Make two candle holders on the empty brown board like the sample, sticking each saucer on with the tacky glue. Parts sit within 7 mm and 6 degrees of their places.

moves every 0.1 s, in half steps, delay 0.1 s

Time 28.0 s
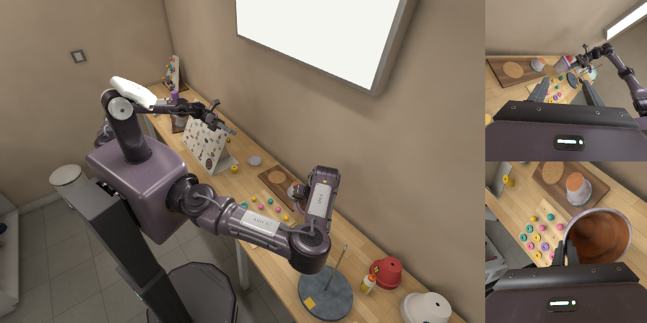C543 R548715420474586544594534489005e532641323 L483676491580526446477431432064e353640498

R394460547537484518500
R393462544536484517500
R393464544534484515500
R393464544533486514500
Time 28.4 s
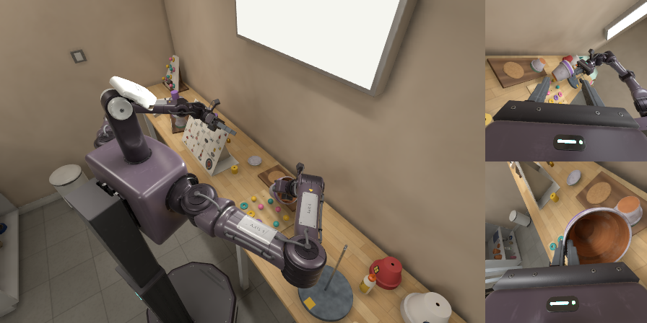C543 R524707431458566562588545512005e528643317 L483677491580526447477431432064e353640498

R393464544533486514500
R395464542531486516500
R395464542531486516500
R395464542533488514500e527498546 Le503500500
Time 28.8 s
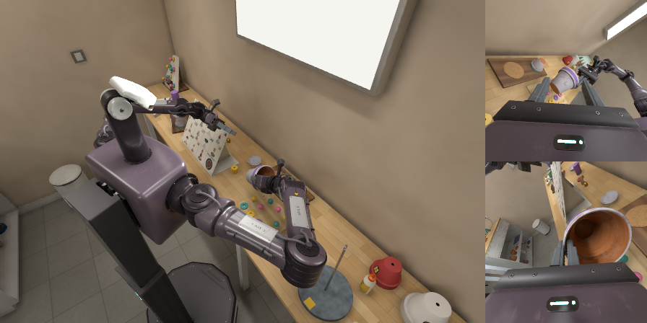C543 R501699440444545569580550533005e529643318 L483677491580526447477431432064e353640498

R394464540533488514500e532498558
R394464540531486513500e534504572
R397466539530486514500e535512583
R407468534528488513500
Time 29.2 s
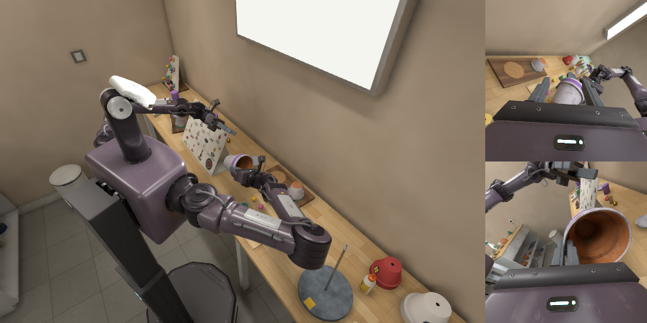C543 R478692450433522571571548552005e535644330 L483677491580526447477431432064e353641498

R419472529525490510500
R442478520519492508500 L497498497
R465486510512496505500
R483494504506498502500
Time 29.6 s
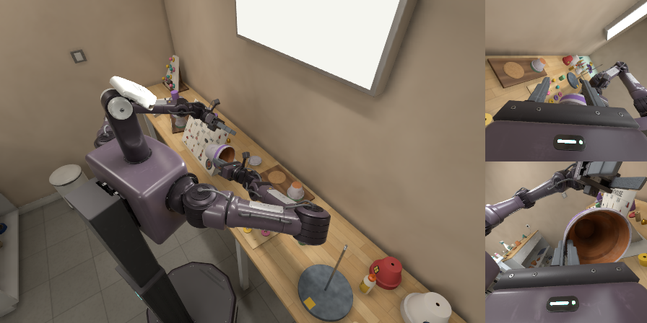C543 R461686457426504567562543565005e539648345 L483677491580526447477431432064e353641498

R493496499503500503500
hold
hold
R500500497503500500500
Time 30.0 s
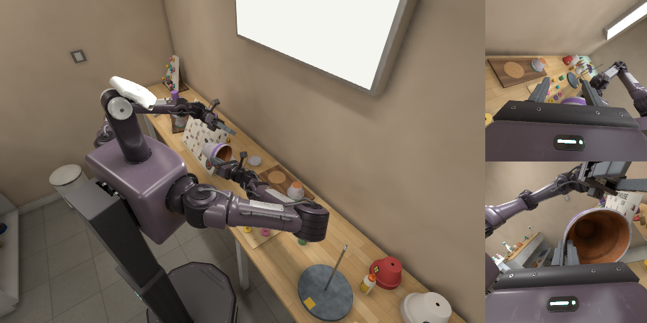C543 R459685457426502567561543566005e540649348 L483677491580526447477431432064e353641498

hold
B500498497
B500492489
B500483476
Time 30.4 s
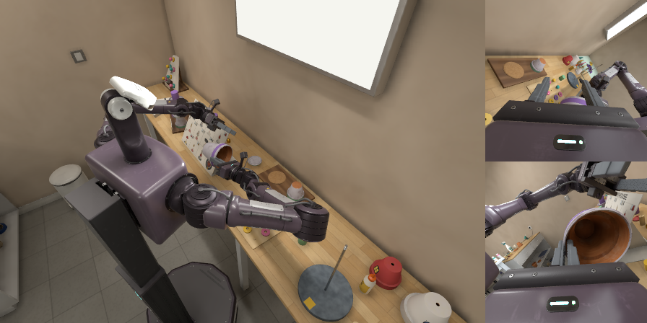C543 R460686457426502568562543566005e540649347 L483677491580526446477431432064e354641498

B500474464
B500466453
B499459444
L502498494500500500500 B499454436
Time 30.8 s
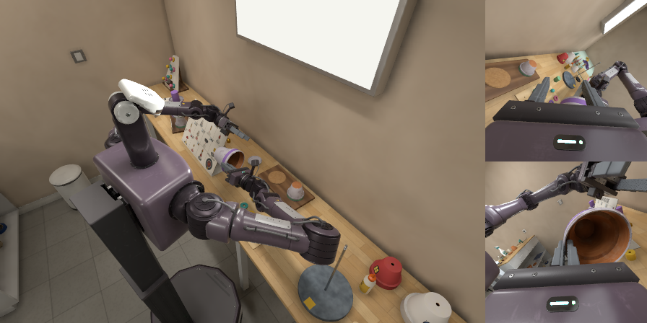C543 R472686448432502573567543561005e544649327 L498677480576526440471431434064e375641497

B498451431
B498449427
B497447425
B498448427
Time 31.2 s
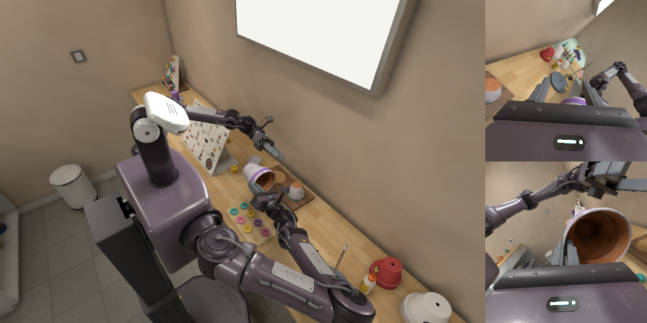C543 R505686415451502587579543544005e546649286 L538677440560526424457430443064e416641487

R498496496 B498450430
B498454434
B498458441
B499465450
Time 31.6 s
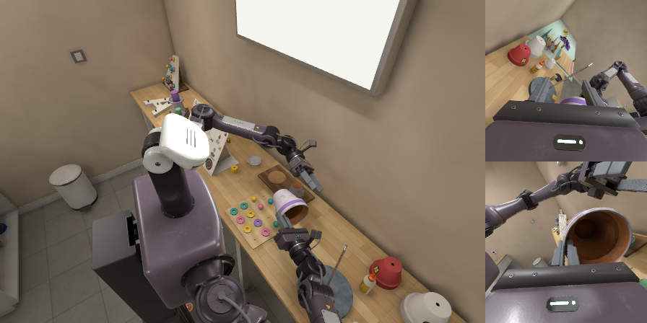C543 R527686378471501596587543526005e539649243 L565677395541526413445430453064e456641468

B500472461
B500480472
B500489484
hold
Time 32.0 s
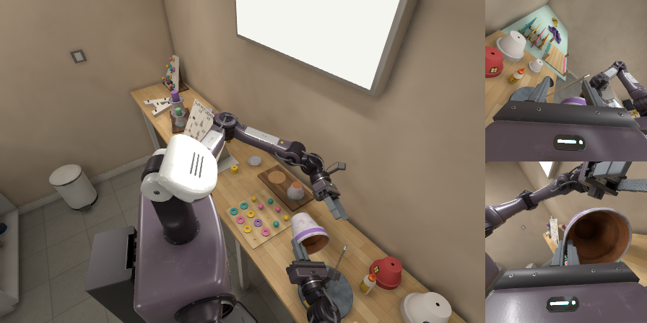C543 R536685354484501599589543514005e531649219 L575677367530526408440431460064e477641453

hold
hold
hold
hold
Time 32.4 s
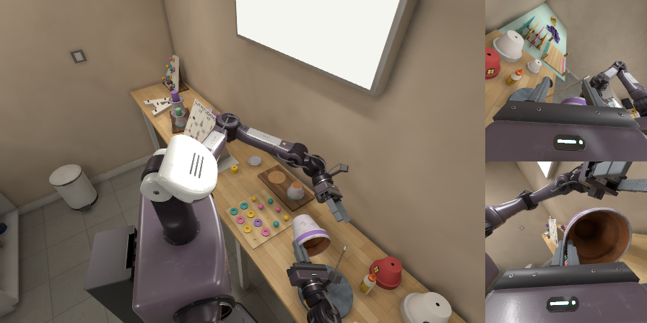C543 R536685354484502599590543513005e531649218 L576677366529526408439430461064e479641452

hold
hold
hold
L496498502
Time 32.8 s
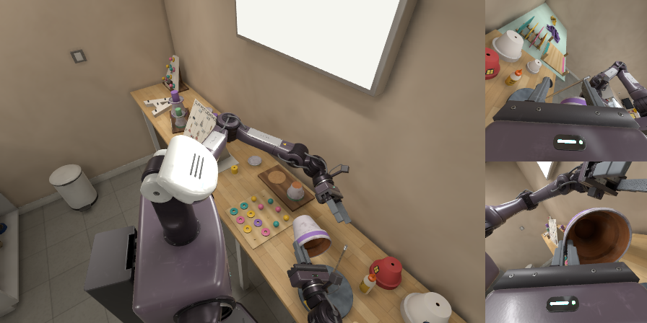C543 R537685353485502599589543513005e530649218 L576677365529526408439430461064e479641452

hold
L494500501499500502540
L486504504497500503540
L471512510492502506540
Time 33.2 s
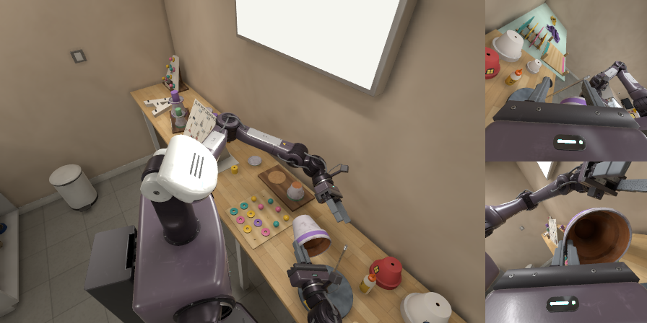C543 R537685354484502599589543513005e530649218 L576677366529526408440430462064e479641452

L451520519484502513540
R497500500 L433528530479502519540
R497504497 L421536539475504524539
R495508496 L416540542472506524500
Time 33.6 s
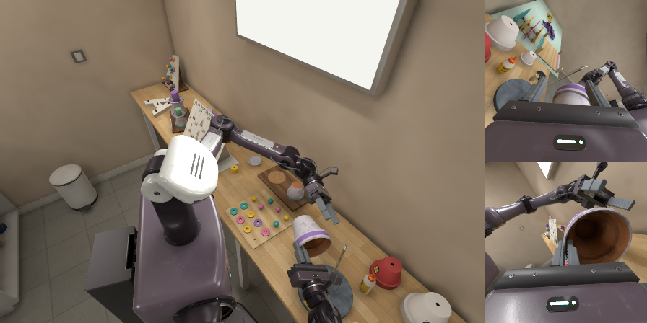C543 R537686354484502599590543513005e530649218 L566681370526518405447421470085e471645455

R497514495 L417542543474506522500
R499516494 L427542544476506519500
R503512497 L446542543480506515500
R503506500 L464536540487506510500
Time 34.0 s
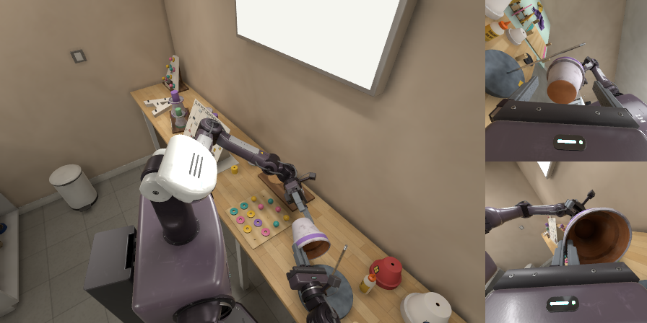C543 R536689353484502599589543513005e530650218 L548691380520503402461409489110e459650456

R500502500 L481526529492504504500
L490516515496502502500
L493506505
hold
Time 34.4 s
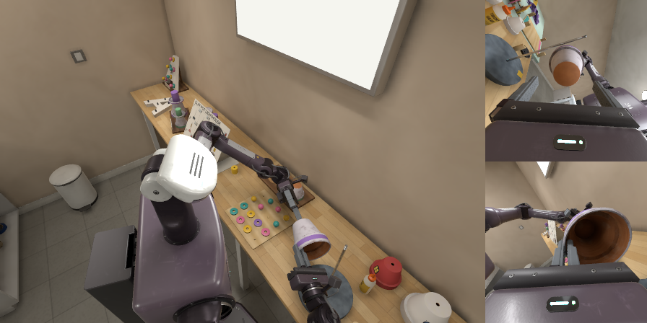C543 R537690353484502599589543513005e531651219 L543697387517496402465406497110e457653456

hold
L500498497
hold
hold
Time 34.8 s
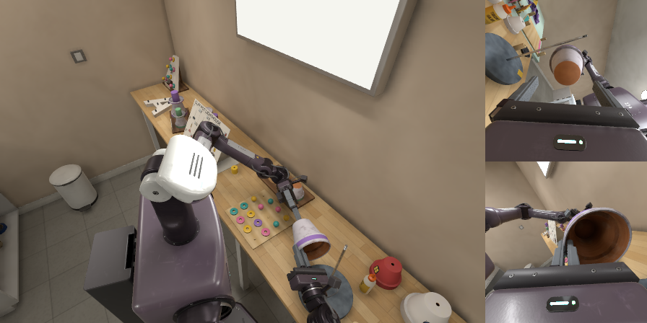C543 R537690353484502599589543513005e531651219 L543697387517496402465406497110e457653456

R500496497 L500498497
L501496496
R500498497
hold
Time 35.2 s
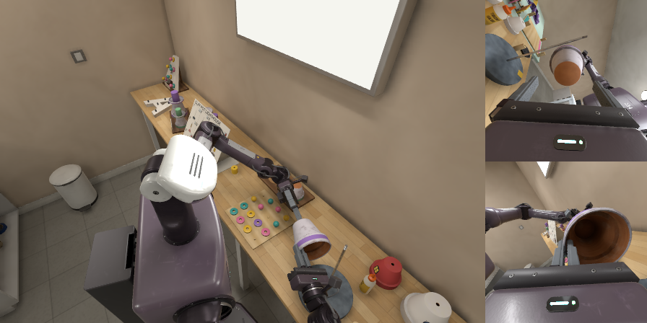C543 R537690353484502599590543513005e531651219 L544697387517497402465406497110e458653456

hold
L499498492
L500498482
L501496467498500499500
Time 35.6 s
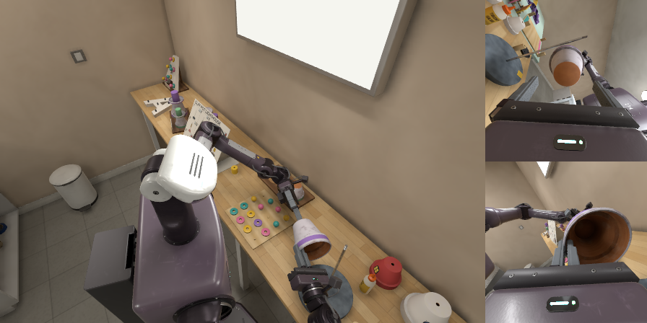C543 R537690353484502599590543513005e531651219 L544697386517497402465406497110e458653456

L503494456e521504497
L507494448e525500498
L509494442500498500500
L508496444
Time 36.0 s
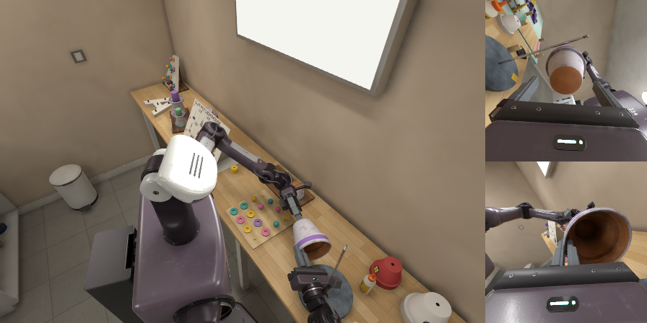C543 R537690353484502599589543513005e531651219 L545696378517496402464407498110e461653456

L505496450
L505496460
L503498466500500500460
L501498477500500500460
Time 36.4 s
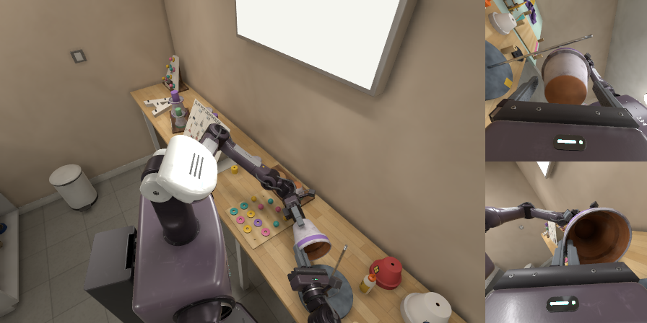C543 R537690353484502599589543513005e531651219 L547696367518495402465407498110e465655455

L500498487500500500460
hold
L498498499500500500460
L497498500500500500460
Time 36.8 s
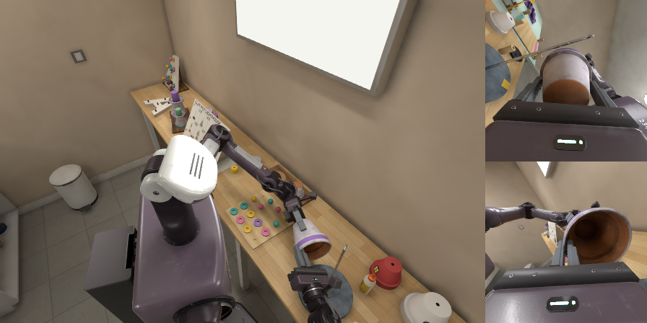C543 R537690353484502599589543513005e531651219 L548696363518495402465406498093e467656454

L497498500500500500490
L498498499500500500490
L498498499500500500490
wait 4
L494500501
hold
hold
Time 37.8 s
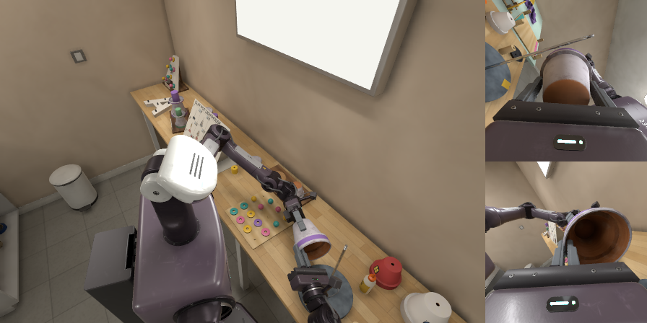C543 R537690353484502599589543514005e531651219 L548696364518496402465406498092e467655454

R500496497501500498500
hold
R500498497500500500525
hold
hold
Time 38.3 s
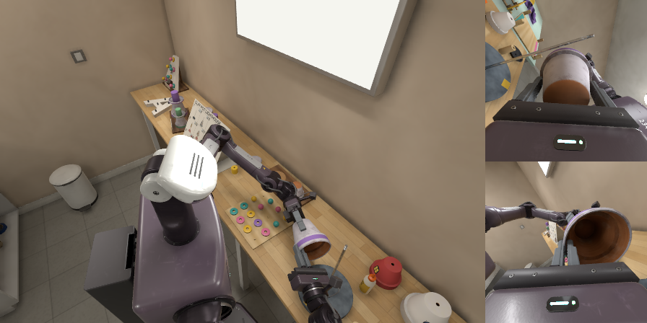C543 R537690353483502599589543514005e531650219 L548696364518495402465406498092e467656454

hold
hold
hold
hold
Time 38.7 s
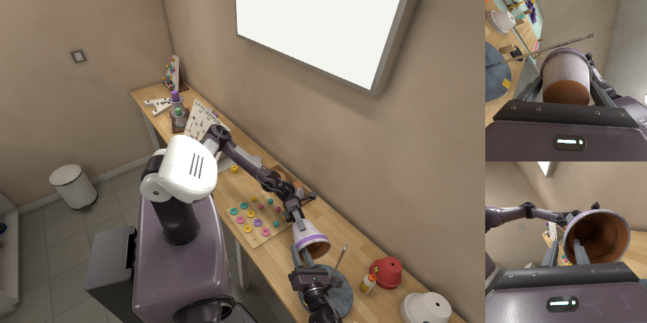C543 R537690353484502599589543514030e531650219 L548696364518496402465406498092e467655454

R498498493 L497496500
R501498483 L496496505
R504498467 L495496512
R506498453 L495498519
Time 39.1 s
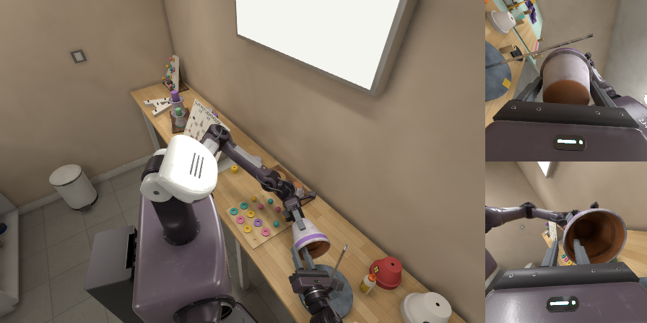C543 R538690351484502599589543514030e530650217 L547696364518496402465406498092e466655454

R508498450 L492502532506500499500
R511498455498500499503 L490508546513500500500
R510500469 L486516567522502502500
R506500484498500499500 L483522582527502505500
